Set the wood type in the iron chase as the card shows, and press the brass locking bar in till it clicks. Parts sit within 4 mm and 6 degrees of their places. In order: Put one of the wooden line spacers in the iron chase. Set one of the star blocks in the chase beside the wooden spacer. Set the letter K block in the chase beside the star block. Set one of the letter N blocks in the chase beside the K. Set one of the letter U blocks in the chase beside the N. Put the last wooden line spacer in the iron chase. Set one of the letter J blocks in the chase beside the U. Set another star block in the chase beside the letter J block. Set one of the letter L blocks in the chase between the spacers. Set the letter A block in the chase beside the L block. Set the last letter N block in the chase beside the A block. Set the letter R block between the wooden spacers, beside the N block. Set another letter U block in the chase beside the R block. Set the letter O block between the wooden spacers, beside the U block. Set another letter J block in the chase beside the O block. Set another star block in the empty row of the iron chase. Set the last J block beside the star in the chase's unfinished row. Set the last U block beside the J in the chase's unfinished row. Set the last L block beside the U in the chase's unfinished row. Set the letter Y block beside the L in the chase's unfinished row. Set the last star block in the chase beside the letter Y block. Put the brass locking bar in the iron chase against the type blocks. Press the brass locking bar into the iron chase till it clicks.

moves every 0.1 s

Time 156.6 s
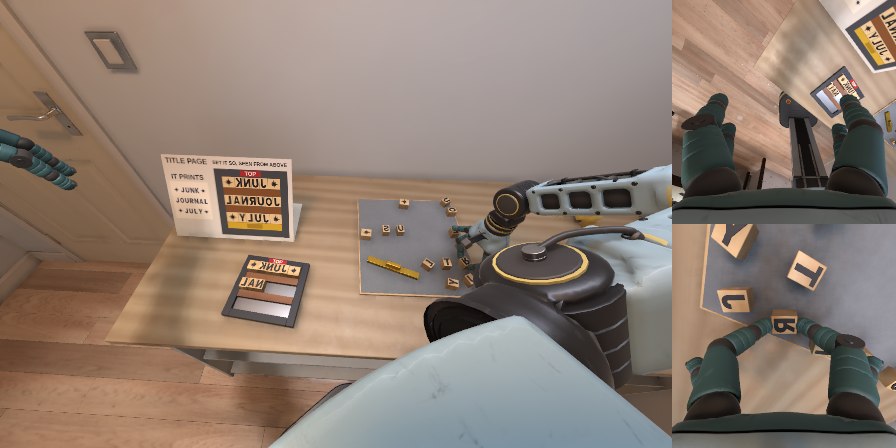C550 R588640339500600500460500591022t519482632i519519631m481594614r481406614e605531287 L386553310500600500581500559112t519566631i519434631m481434631r481566631e401512236 E464550

Ri500489497
hold
hold
R500490498
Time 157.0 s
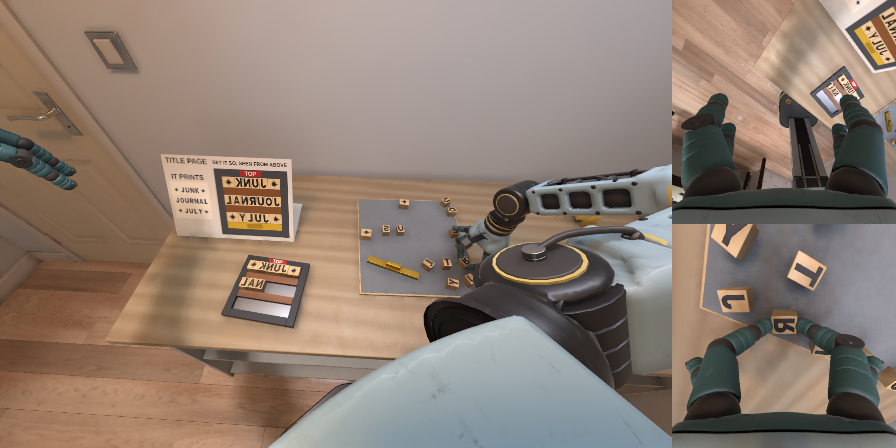C550 R588640339500600500460500591022t519482631i519519631m481594614r481406614e605531287 L386553310500600500581500559112t519566631i519434631m481434631r481566631e401512236 E464550

R497480498500499500500
R484473497500492500500
R468473494500484500500
R452482492500475500500
